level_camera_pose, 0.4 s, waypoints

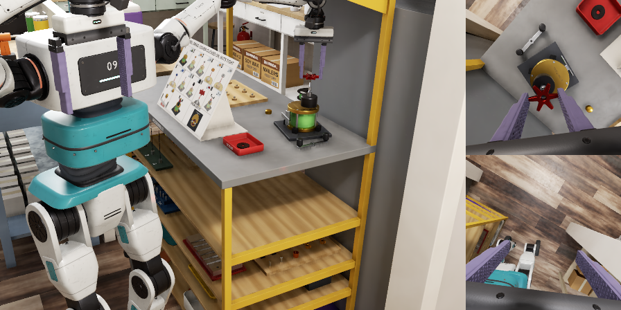R -264 337 977, 0 100 0, -67 0 -75, 128. L 275 518 1762, 1 100 -1, -99 1 16, 55. Base. Camera 727, 0 43 91, 100 -1 0
R434584494500600500433500425128 L569630690501600499401501516055 B500500500

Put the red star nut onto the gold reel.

L569633690500600500401500516045
